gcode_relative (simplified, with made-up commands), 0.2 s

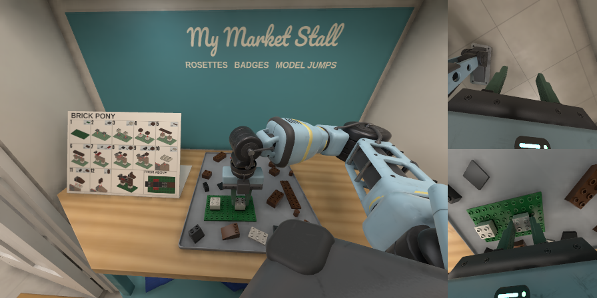R 384 -327 900, 0 0 -100, -72 -69 0, 30. L -34 294 260, -32 0 -95, 1 100 -1, 60. Base. Head -45 31. Camera 192 -62 1286, 61 -61 -51, -71 -71 0

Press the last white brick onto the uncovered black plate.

T1 G91 G1 X0.8 Y0.8 Z10.5 A0.0 B-0.4 C0.0 S42.5
